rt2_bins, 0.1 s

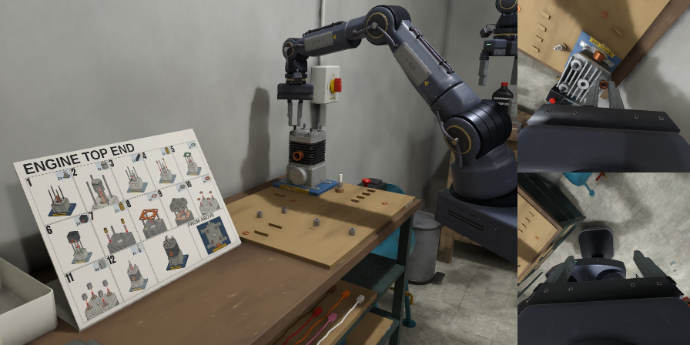R 341 -125 1210, 0 0 -100, 0 -100 0, 110. L 556 448 1077, 0 1 -100, 40 91 0, 16. Base. Camera -724 959 1298, 92 -28 -27, -29 -96 0

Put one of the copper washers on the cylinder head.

0 128 128 128 128 128 128 0 128 128 126 128 128 128 226 128 128 128
